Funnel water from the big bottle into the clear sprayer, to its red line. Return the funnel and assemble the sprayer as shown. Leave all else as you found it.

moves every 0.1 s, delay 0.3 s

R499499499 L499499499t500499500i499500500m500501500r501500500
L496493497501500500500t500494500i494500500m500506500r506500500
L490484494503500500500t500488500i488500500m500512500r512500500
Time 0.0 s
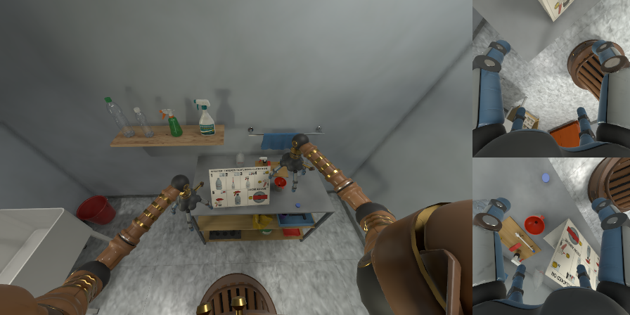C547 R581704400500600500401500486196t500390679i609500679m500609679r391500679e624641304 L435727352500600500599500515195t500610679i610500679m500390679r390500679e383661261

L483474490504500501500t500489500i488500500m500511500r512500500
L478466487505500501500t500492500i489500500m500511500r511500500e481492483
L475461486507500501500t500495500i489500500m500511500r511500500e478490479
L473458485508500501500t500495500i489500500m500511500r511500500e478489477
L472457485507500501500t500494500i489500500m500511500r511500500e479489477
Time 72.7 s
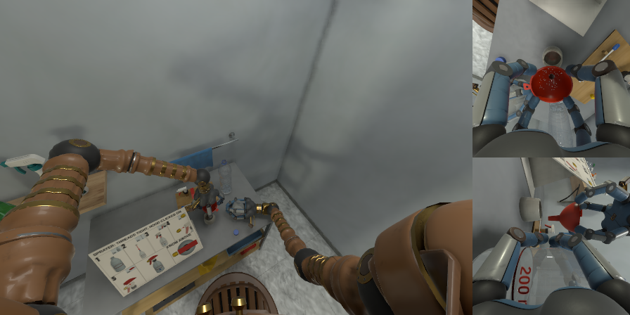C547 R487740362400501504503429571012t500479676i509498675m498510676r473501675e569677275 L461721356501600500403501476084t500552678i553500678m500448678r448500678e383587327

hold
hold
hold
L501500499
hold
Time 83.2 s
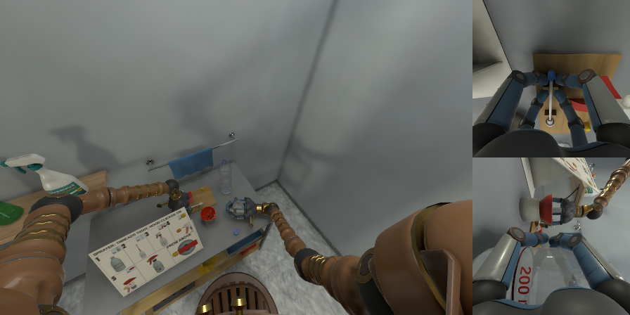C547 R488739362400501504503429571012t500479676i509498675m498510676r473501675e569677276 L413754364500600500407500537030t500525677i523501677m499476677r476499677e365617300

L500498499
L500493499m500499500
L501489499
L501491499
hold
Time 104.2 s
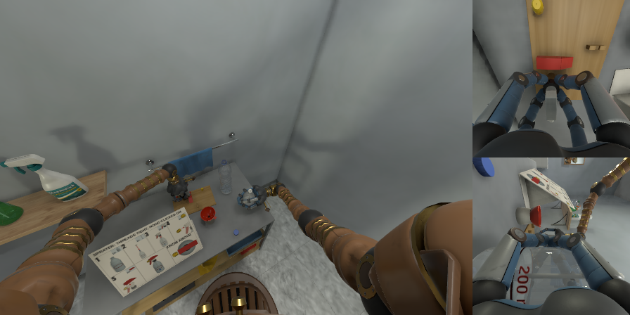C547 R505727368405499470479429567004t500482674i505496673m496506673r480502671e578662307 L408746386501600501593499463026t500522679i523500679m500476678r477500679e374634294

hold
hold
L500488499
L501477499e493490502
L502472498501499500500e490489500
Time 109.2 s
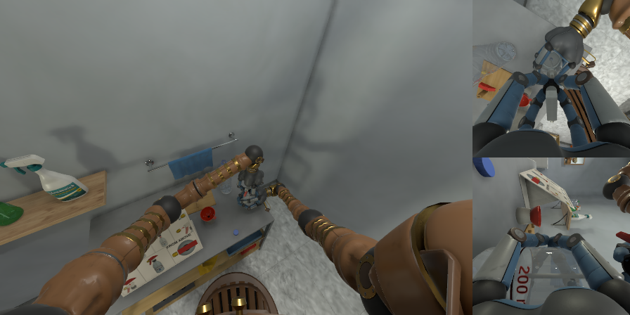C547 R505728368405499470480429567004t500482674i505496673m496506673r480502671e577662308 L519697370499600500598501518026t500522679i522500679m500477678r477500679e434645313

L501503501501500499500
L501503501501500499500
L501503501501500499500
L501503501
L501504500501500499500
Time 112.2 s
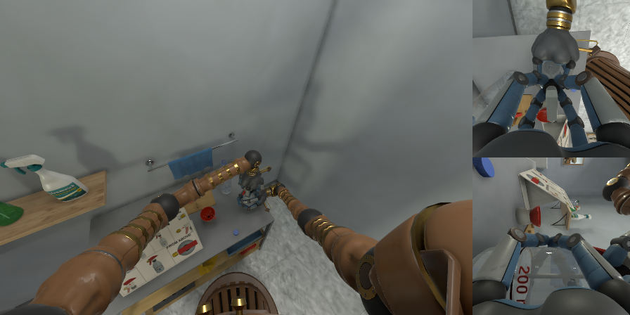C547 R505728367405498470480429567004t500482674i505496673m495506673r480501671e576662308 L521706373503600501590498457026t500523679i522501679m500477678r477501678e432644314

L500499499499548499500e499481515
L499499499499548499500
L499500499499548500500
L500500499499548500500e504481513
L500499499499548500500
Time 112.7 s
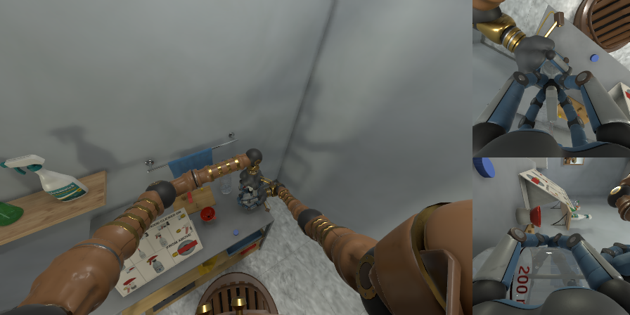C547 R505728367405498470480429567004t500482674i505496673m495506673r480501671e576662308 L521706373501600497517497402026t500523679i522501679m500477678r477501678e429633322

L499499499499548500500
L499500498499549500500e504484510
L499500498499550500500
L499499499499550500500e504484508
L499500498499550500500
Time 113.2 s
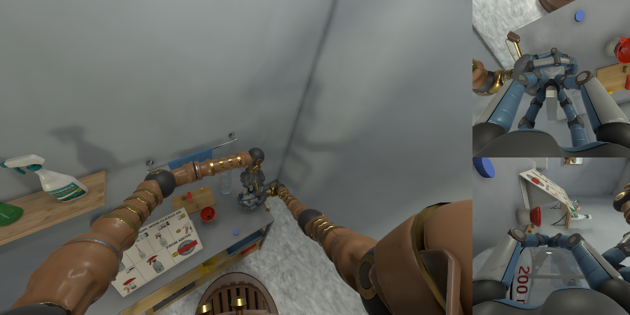C547 R505728367405498470480429567004t500482674i505496673m495506673r480501671e576662308 L521706372497600496431495428026t500523679i522501679m500477678r477501678e430624328

L499500498499551500500e503485507
L500500498499551500500
L499500499499550499500e501487506
L499500498499550499500
L498500498500550500500e500488505
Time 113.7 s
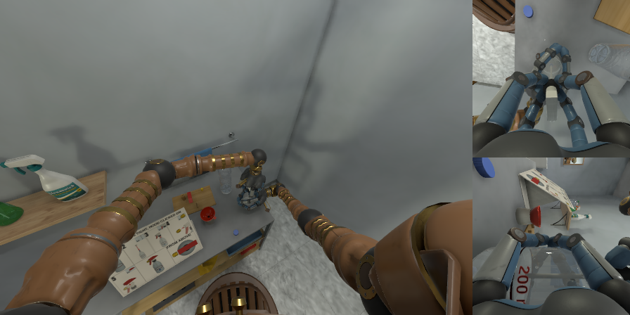C547 R505728367405498470480429567004t500482674i505496673m495506673r480501671e576662308 L521706372494600498400494508026t500523679i522501679m500477678r477501678e431615333

L499500498500549500500t500479488i471502482m500524486r528502483
L499500498499548500500e499489504
L498500498499548500500
L499500499499549500500e500489504
L499500499499548499500
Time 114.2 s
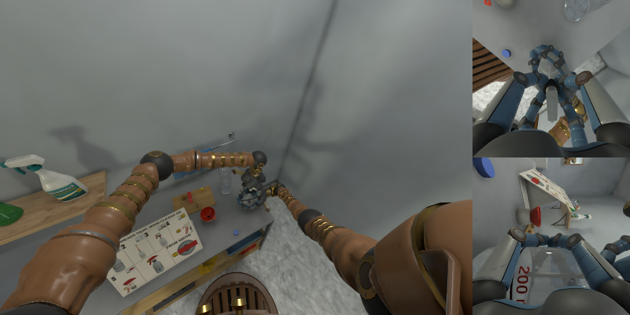C547 R505728367405498470480429567004t500482674i505496673m495506673r480501671e576662308 L521706372494600503458495591026t500522679i522500679m500477678r477501679e430608336

L498500499500548499500e498491503
L498500499500547500500
L498500499499545500500
L499501499499540499500e500494502
L500499500500532499500
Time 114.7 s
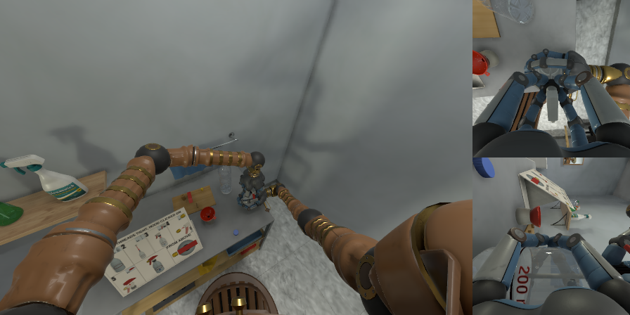C547 R505728367405498470480429567004t500482674i505496673m495506673r480501671e576662308 L521706372498600505548497588026t500522679i522500678m499477678r477501679e429601338

R499498498 L500498499500519500500
L499498499
hold
hold
L499499499501500499500
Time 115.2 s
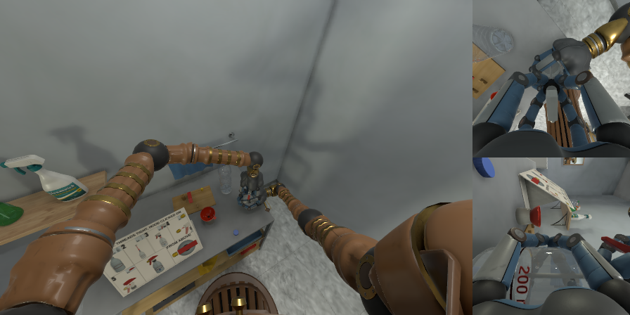C547 R505728367405499469480429567004t500482674i505496673m495506673r480502671e576662308 L521707372500600504588498547026t500522679i522500679m499477678r477501679e428598339

hold
Lt500481489i474503484m501522488r526502484
L500499499500500500500t500491495i488501494m500510495r512501494
Lt500501500i500500501m500500501r500500501
Li501500500m500499500r499500500
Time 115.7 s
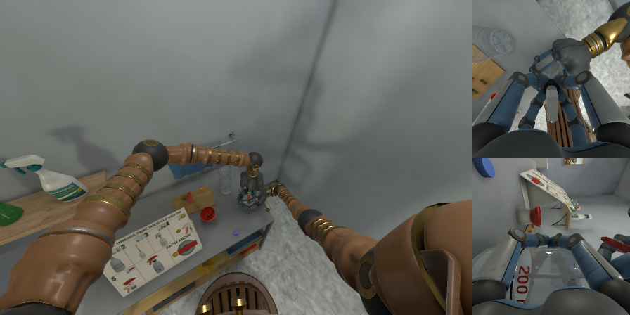C547 R505728367405499469479429567004t500482674i505496673m495506673r480502671e577662308 L521707372501600504588498547026t500523679i522500679m499477678r477501679e428598339

Lt500501500i501500500m500499500r499500500
L499499499t500502499i502500499m500498499r499500499
Lt500504499i503500499m500497499r497500499
L499499499t500509500i510500499m501489500r490500499
Lt500508500m501488500
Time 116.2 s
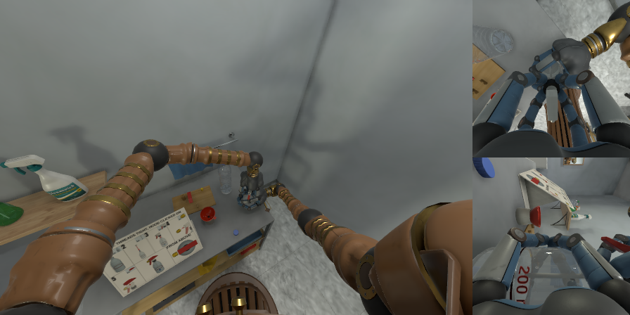C547 R505728367405498469480429567004t500482674i505496673m495506673r480502671e576662308 L521707372500600504588498547031t500525679i524500679m499475679r474500679e428598339

Lm501493500r494500500
Lt500502500i503500501m500499501
L499498498
L499496499
L499489499
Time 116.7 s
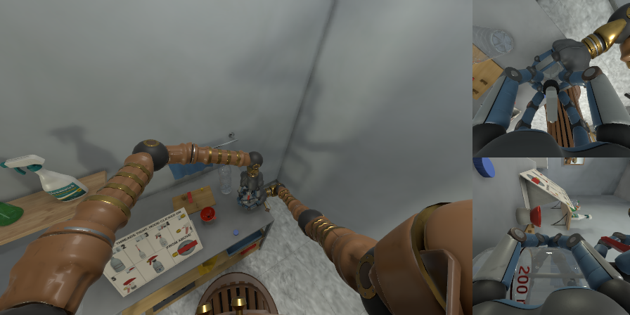C547 R505728367405499470480429567004t500482674i505496673m495506673r480502671e577662307 L521707373501600504588498547051t500534679i534500678m500463678r465500678e428598339

L500481498499500501500
L500475498
L500472498499499501500e501485504
L499473498499490500500e499487503
L500476499499477500500e501492502
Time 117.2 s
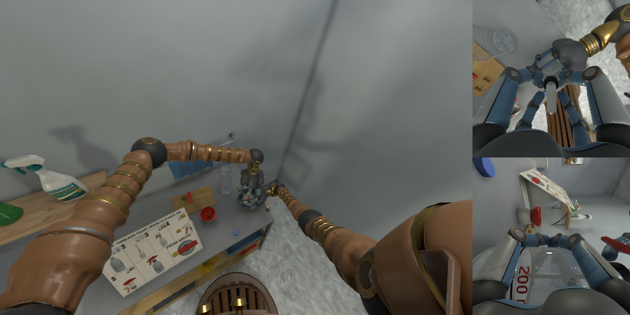C547 R505728367405499470480429567004t500482674i505496673m495506673r480502671e577662307 L521702372500600503588498547050t500535679i535500679m500465679r465500678e427596340

L499485498499465500500e503499501
L500494498499457500500e503506499
L500499499499453500500e502509498
L499500499500453500500
L499500498501453500500
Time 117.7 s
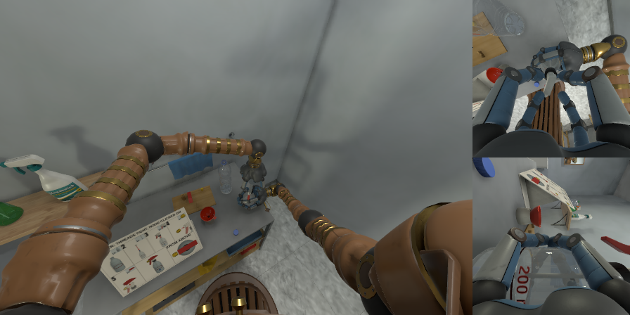C547 R505728367405499470480429567004t500482674i505496673m495506673r480502671e577662307 L521689372499600501561500579050t500535679i535500679m500465679r465500678e426590341

L499499498501453500500e501508498
L499499498501453500500
L499499499501453500500e501509498
L499500499501453500500
L499499499501453500500e500510497
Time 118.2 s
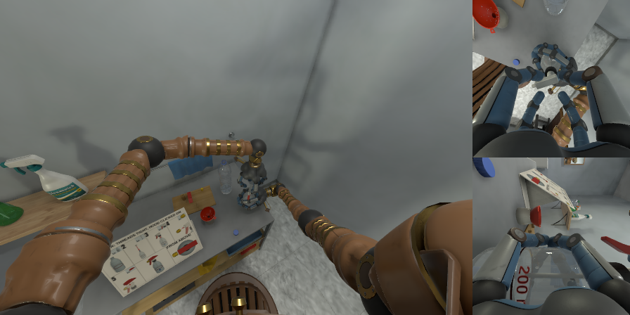C547 R505728367405499470480429567004t500482674i505496673m495506673r480502671e577662307 L521689372498600501475499597050t500535679i535500679m500465679r465500678e426595340

L500499498501453499500
L499499498501453499500e501511497
L499500498500453500500
L499499499501453500500e502511497
L499499499501453500500
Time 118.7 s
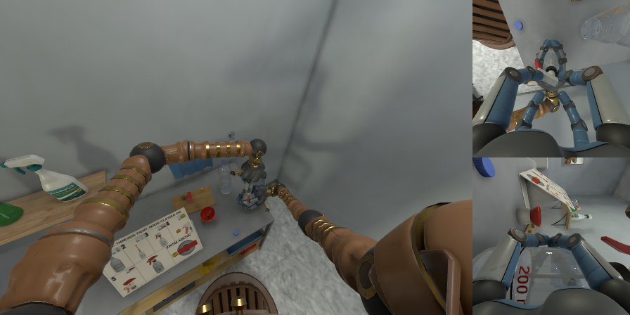C547 R505728367405499470480429567004t500482674i505496673m495506673r480502671e577662307 L521689372499600501408499539050t500535679i535500679m500465679r465500678e425600338

L499499499501453500500e501511496
L499500498501453500500
L499499499501453499500
L499500498501453499500e502513495
L499499498501454500500
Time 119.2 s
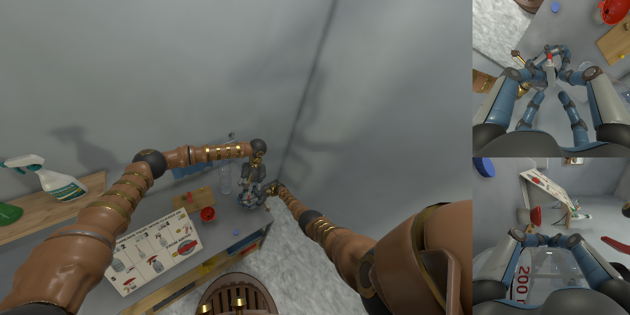C547 R505728367405499470480429567004t500482674i505496673m495506673r480502671e577662307 L521689372498600500413499451050t500535679i535500679m500465679r465500678e425606336

L499499499501453500500
L499500499501452500500e503515494
L499499498501452500500
L499499498501457500500e504513494
L499500498501464500500
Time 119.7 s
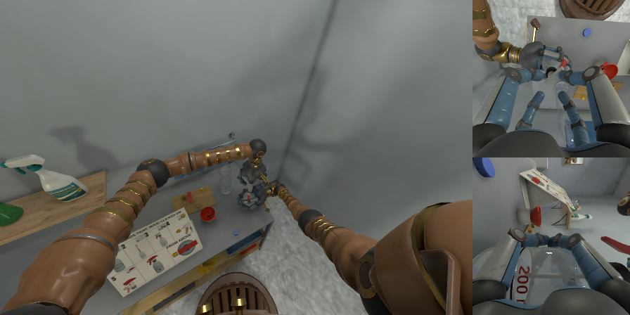C547 R505728367405499470480429567004t500482674i505496673m495506673r480502671e577662307 L521689372498600500486500401050t500535679i535500679m500465679r465500678e426615333

L499506499501478500500
L498515499
L499522499e502507496
L499526499t500499500i498500500m500502500e503507496
L499525498t500493500i492500500m500508500r506500501e503509495
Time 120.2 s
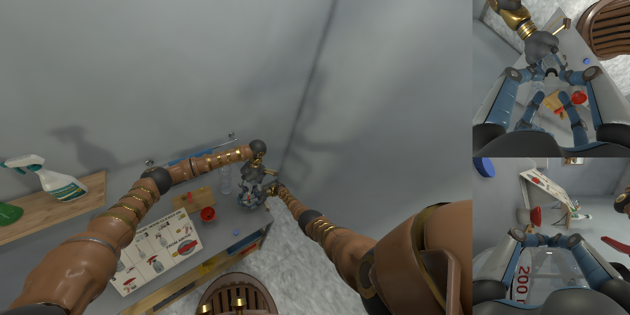C547 R505728367405499470480429567004t500482674i505496673m495506673r480502671e577662307 L521692372498600500548501412050t500535679i535500679m500465679r465500678e427622330

L499520498t500488500i487500500m500512500r511500501e503508495
L499514498t500488500i487500500m500513500r512500500e502505497
L499508499t500488500i487500499m500513499r513500499
L499504499t500501500i496500499m500501499r502500499
Lt500493495i490500494m500510494r510499494
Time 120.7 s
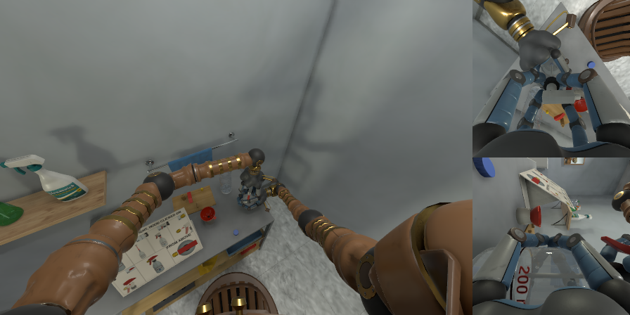C547 R505728367405499470480429567004t500482674i505496673m495506673r480502671e577662307 L521705372498600500547501412033t500526679i526500680m500473679r472500680e428626327

Lt500485491i479500487m500521487r521499488
Lt500479488i471500481m500530482r530499482
hold
hold
hold
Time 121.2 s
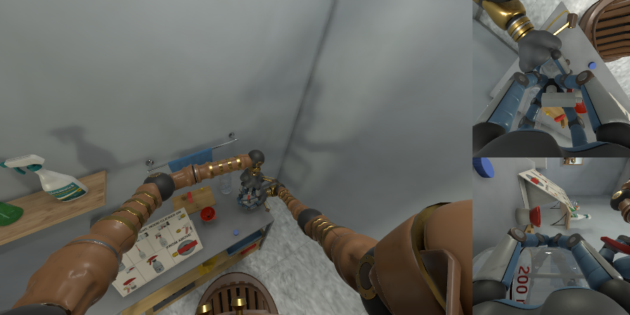C547 R505728367405498470480429568004t500482674i505496673m495506673r480501671e576662308 L521706372498600500547501412027t500523679i522500679m500477679r475500679e429627327

Lm500528483r528500483
hold
L499501498500508500500
L499501498500520500500
L499501498500533500500e499489506
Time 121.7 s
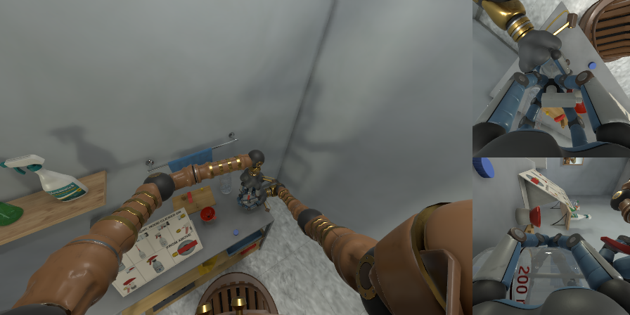C547 R505728367405498470480429567004t500482674i505496673m495506673r480501671e576662308 L521706372498600500547501412026t500523678i521500679m500477679r476500678e429627327

L498501498499544500500
L498501498499549500500e499484509
L498501498499551500500
L498501498499550500500e500485508
L498501498499549500500
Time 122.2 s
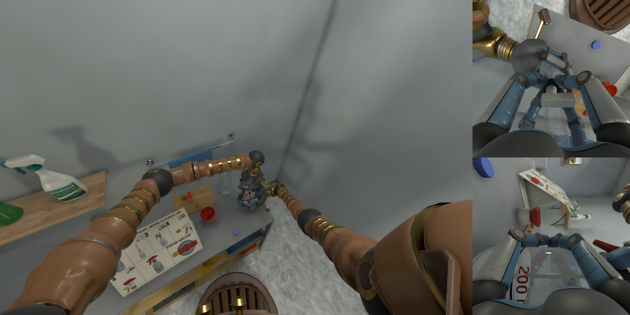C547 R505728367405498470480429567004t500482674i505496673m495506673r480501671e576662308 L521706372498600500493500400026t500522678i521499679m499477679r476501678e428623329

L498501498499548500500e502486507
L498501498499548500500
L498501499499548500500i473502483m501529483
L498501499499548500500e503488505
L498501499500548500500
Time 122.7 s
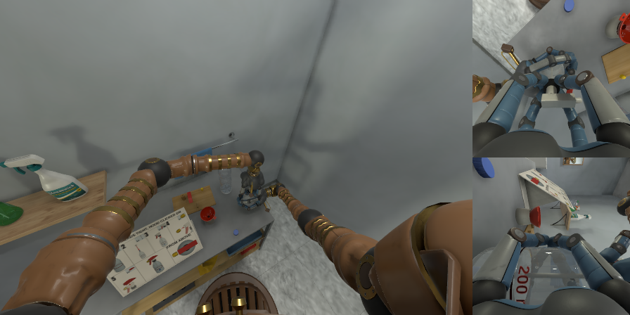C547 R505728367405498470480429567004t500482674i505496673m495506673r480501671e576662308 L521706372498600500415499447026t500522678i521499678m499477679r476501678e427614333

L498501499500548500500e503488505
L498501499499549500500
L498501499499549500500e503489504
L498501499500548500500
L498501499500548500500
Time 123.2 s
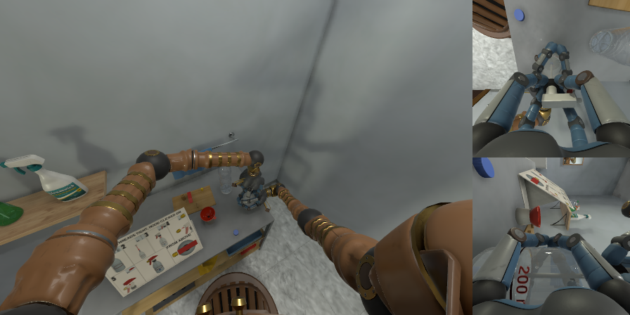C547 R505728367405498470480429567004t500482674i505496673m495506673r480501671e576662308 L521706372498600500407498535026t500522678i521500678m500477679r476500678e428607336

L498501499499548500500e504491503
L498501499499548500500
L499501499500548500500
L499501499500548500500e504493503
L499501499499548500500
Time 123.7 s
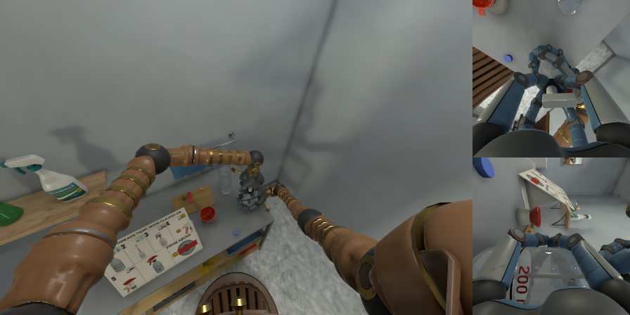C547 R505728367405498470480429567004t500482674i505496673m495506673r480501671e576662308 L520707372498600500472499596026t500522678i521500678m500477679r476500678e429601338

L499501499499548500500e506490503
L499500500499548500500e508485504
L499501499500543500500
L499501499500535499500
L499501499500522499500
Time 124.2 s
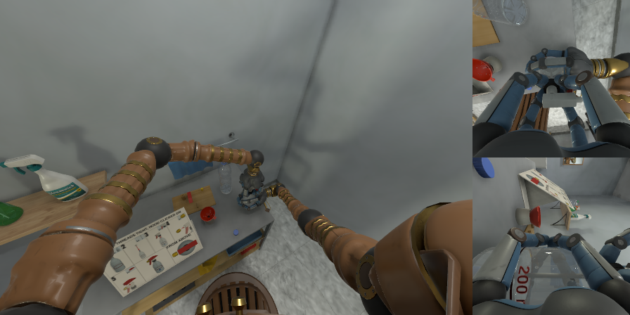C547 R505728367405498470480429567004t500482674i505496673m495506673r480501671e576662308 L520706372498600500551501586026t500522678i521500678m500477679r476501678e431596340

L498501499500509500500
hold
hold
hold
hold
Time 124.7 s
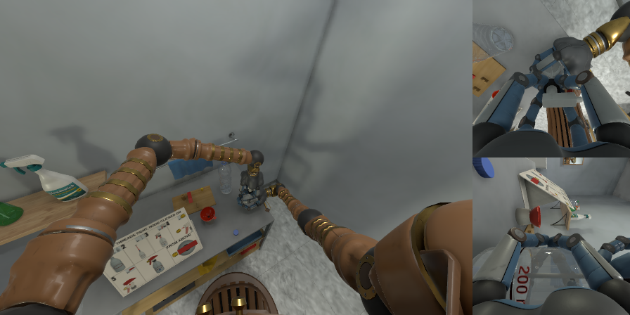C547 R505728367405498470480429568004t500482674i505496673m495506673r480501671e576662308 L521707372498600500588501547026t500522678i521500678m500477678r476501678e432593341

hold
Lt500490495i486501493m501515493r515499493
Lt500500499i499500500m500501500r501500500
Lt500501500i501500500m500499500r499500500
Lt500501500i501500500m500498500r499500500
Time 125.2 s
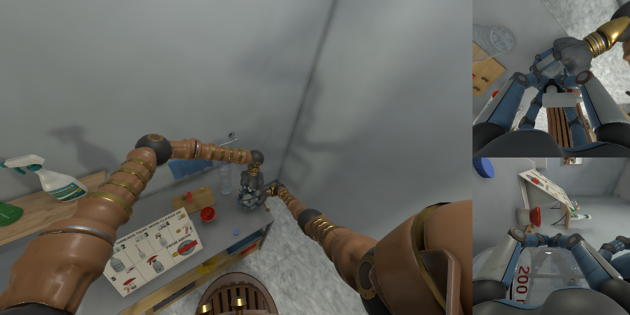C547 R505728367405498469480429568004t500482674i505496673m495506673r480501671e576662308 L521707372498600500588502547026t500522678i521500678m500477678r476501678e432593341

Lt500501499i502500499r499500499
Lt500502500i503500500m500498500r498500500
L499500498t500509500i511500500m500491500r491500500
Lt500510501i511500501m501490500r489499500e502500500
Lt500507500i508500500m501493500r493499500
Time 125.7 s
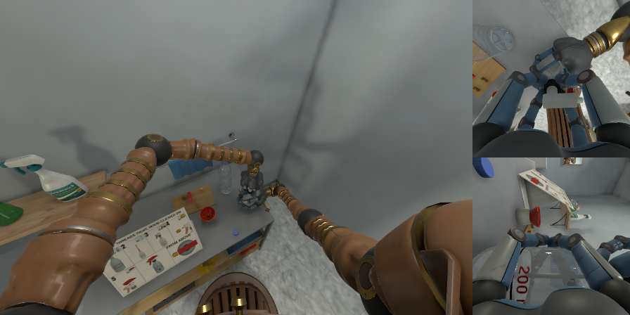C547 R505728367405498469480429567004t500482674i505496673m495506673r480502671e576662308 L520707372498600500588501547031t500525678i524500678m499474679r473501679e432593341

Lr499499500
L499498499i501500500
L499496499
L500490498
L500483498
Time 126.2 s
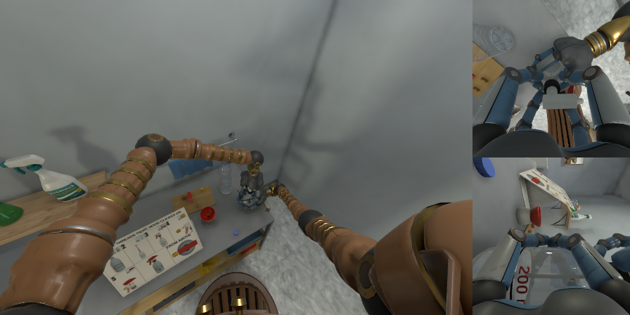C547 R505728367405499470480429567004t500482674i505496673m495506673r480502671e577662307 L520707372498600500588501547050t500535679i534500679m500466679r464500679e432593341

L500476498e499485503
L499472498
L499472498500493500500
L499476499500481500500
L500483498500469500500e501496501
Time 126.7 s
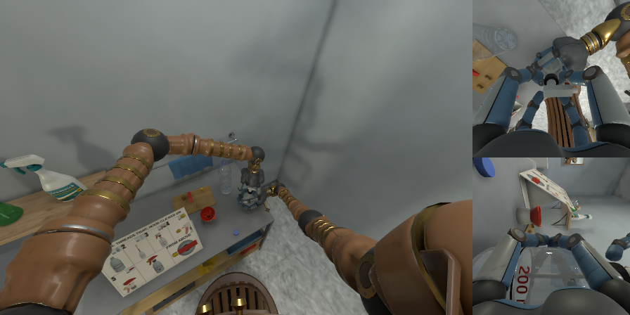C547 R505728367405499470480429567004t500482674i505496673m495506673r480502671e577662307 L521699372498600501588501547050t500535679i535500679m500466679r465500679e431588342

L500493498500459500500e502500500
L500498498500454500500e500514498
L499499499500453500500e497524496
L498500499501453500500
L498500499501453500500
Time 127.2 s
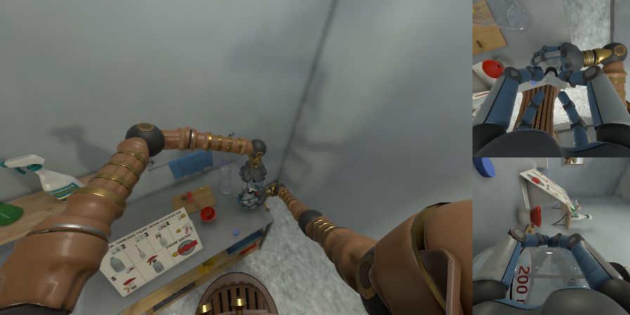C547 R505728367405499470480429567004t500482674i505496673m495506673r480502671e577662307 L521690372498600500551501586050t500535679i535500679m500466679r465500679e428584342

L499499498501453500500e500509498
L499499498501453501500
L500499499501454501500e501507498
L500500499501454500500
L499499498501453500500e500508498
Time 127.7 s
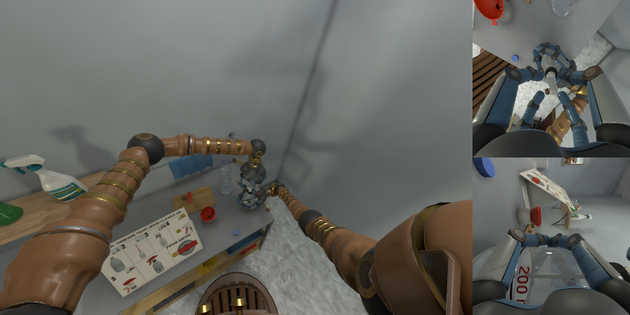C547 R505728367405499470480429567004t500482674i505496673m495506673r480502671e577662307 L521690372498600500463500593050t500535679i535500679m500466679r465500679e426592340

L499499498501453500500
L499499499501453500500
L499500498501453500500e500510497
L499499498501454500500
L499499499501459500500
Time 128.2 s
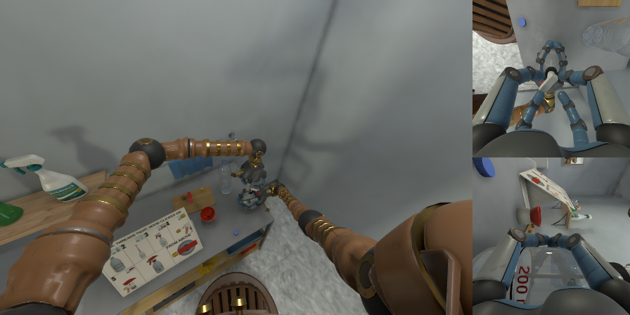C547 R505728367405499470480429567004t500482674i505496673m495506673r480502671e577662307 L521690372498600500404498528050t500535679i535500679m500466679r465500679e426596339

L499500499501467500500e501507498
L499506499501480500500
L499514499
L499522498
L499526498t500499500i498500500m500502500r501500500
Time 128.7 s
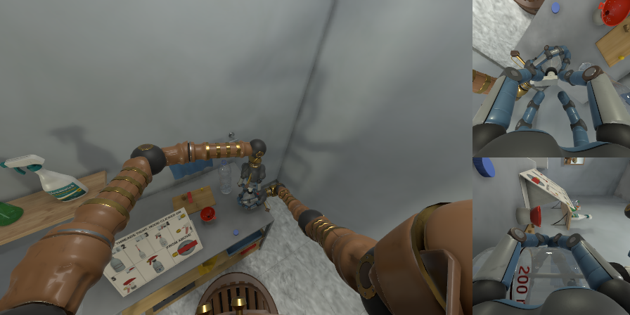C547 R505728367405499470480429567004t500482674i505496673m495506673r480502671e577662307 L521690372498600500409498458050t500535679i535500679m500466679r465500679e425602338

L498525498t500493500i493500500m500507500r507500500e506511497
L498521498t500489500i488500500m500512500r512500500
L498515498t500489500i488500500m500512500r512500500
L499508498t500488500i487500500m500513500r513500500
L499503499t500499499i497500498m500504498r503500498
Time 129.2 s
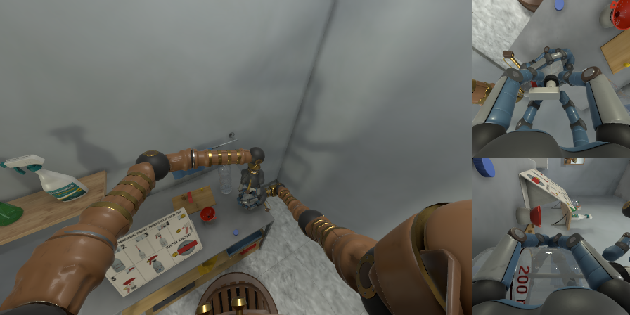C547 R505728367405499470480429567004t500482674i505496673m495506673r480502671e577662307 L521703372498600500412498453042t500531679i531500679m500469679r469500679e427608336

Lt500493494i486500491m500514491r513500491
Lt500485489i476500483m499525483r523500484
Lt500483489i473500482m500527482r526500483
Li474500484m500526484
Lt500484491r525499485
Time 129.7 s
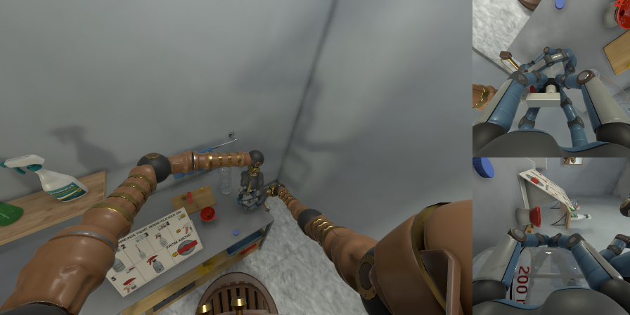C547 R505728367405498470480429567004t500482674i505496673m495506673r480501671e576662308 L521707372498600500412498453027t500524678i523500678m500477679r477500678e428610335

hold
hold
hold
L499500499500514500500t500480489i470499481m500530481r529499482
L499500499499528500500t500476485i464499475m500536475r535499476
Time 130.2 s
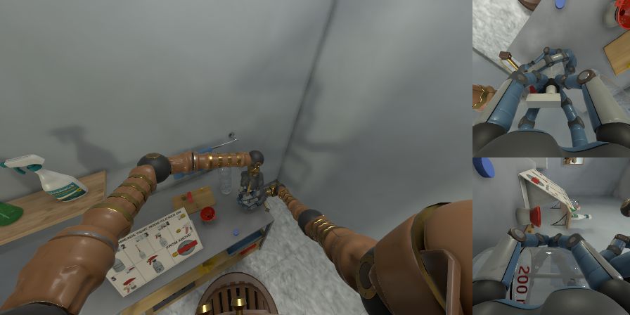C547 R505728367405498470480429567004t500482674i505496673m495506673r480501671e576662307 L521707372498600500412498453026t500523677i523500678m500477678r477500677e428610335

L498500498499539500500t500475485i463499474m500537474r536499475e503490504
L498500498499546500500t500475484m500537473r537499474
L498500499500547500500e505489505
L499500499499546500500e506483506
L499499499499546500500
